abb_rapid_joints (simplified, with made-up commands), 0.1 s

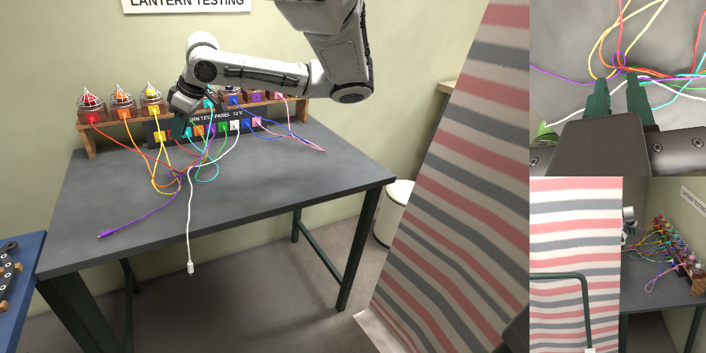R joints 63 57 -116 140 40 -78 24, 690 135 986, 23 36 -90, 85 -53 0, 22. Torso joints 554. Base. Camera -33 187 1309, 76 -33 -56, -39 -92 1
MoveAbsJ [63.0,56.8,-115.7,140.4,40.0,-77.6,23.5], v10, fine, tool0;
g_MoveTo 21.7;
Set_torso [553.6];
Set_base [0.0,0.0,0.0];

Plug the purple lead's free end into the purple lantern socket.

MoveAbsJ [56.0,57.0,-117.4,140.3,41.9,-76.7,17.9], v400, fine, tool0;
